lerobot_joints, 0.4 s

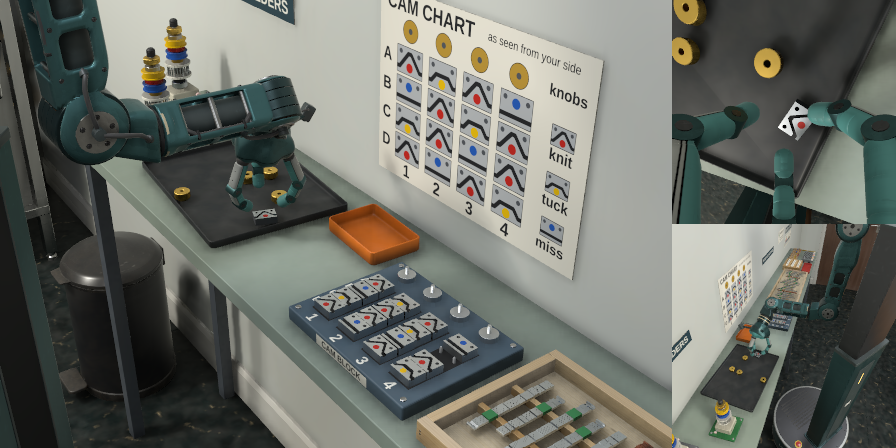R joints -38 -5 94 54 -74 100, 248 283 49, -9 24 -97, 31 -91 -26, 48, tips 0 -33 153, 28 16 152, -27 16 152. Torso joints 824. Base. Camera 462 -976 729, -7 86 -50, 100 7 -1
{"j1.pos": -37.6, "j2.pos": -5.0, "j3.pos": 93.6, "j4.pos": 53.9, "j5.pos": -74.2, "j6.pos": 100.1, "grip.pos": 32, "thumb_x.pos": 0.0, "thumb_y.pos": -32.8, "thumb_z.pos": 152.6, "index_x.pos": 27.9, "index_y.pos": 16.1, "index_z.pos": 152.0, "middle_x.pos": -27.4, "middle_y.pos": 15.8, "middle_z.pos": 151.9, "t1.pos": 823.6, "forward.pos": 0.0, "left.pos": 0.0, "turn_left.pos": 0.0}

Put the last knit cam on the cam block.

{"j1.pos": -37.7, "j2.pos": -5.1, "j3.pos": 93.1, "j4.pos": 54.0, "j5.pos": -72.6, "j6.pos": 100.1, "grip.pos": 32, "thumb_x.pos": 0.0, "thumb_y.pos": -31.2, "thumb_z.pos": 152.3, "index_x.pos": 27.9, "index_y.pos": 16.1, "index_z.pos": 152.9, "middle_x.pos": -27.3, "middle_y.pos": 15.7, "middle_z.pos": 152.8, "t1.pos": 823.6, "forward.pos": 0.2, "left.pos": 0.0, "turn_left.pos": 0.0}
